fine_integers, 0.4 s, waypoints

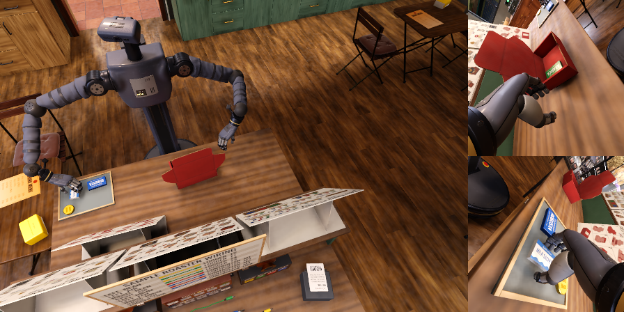R 396 -532 27, 30 1 -95, 7 100 3, 62, tips 15 8 125, 21 85 126, 4 85 125, -12 87 122, -28 87 110. L 450 352 136, 22 5 -97, -24 97 0, 45, tips 15 -17 124, 21 -77 125, 4 -76 125, -12 -77 122, -28 -80 109. Base. Camera 1353 106 1382, -54 17 -82, 31 95 -1
39605,-53176,2717,1120,28305,271,6240,1503,803,12451,2130,8546,12558,443,8540,12546,-1231,8691,12186,-2751,8721,10982,44956,35187,13626,-3571,28957,340,4470,1507,-1690,12381,2104,-7673,12510,397,-7647,12523,-1243,-7742,12185,-2755,-7965,10904,0,0,0

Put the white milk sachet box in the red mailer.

39617,-53141,2456,1129,28302,260,4705,1503,1796,12451,2130,7543,12558,443,7550,12546,-1231,7691,12186,-2752,8071,10882,44954,35184,13624,-3571,28958,341,4502,1495,-1608,12464,2105,-7652,12582,400,-7682,12491,-1240,-7785,12181,-2766,-7911,10879,-19,-2,4
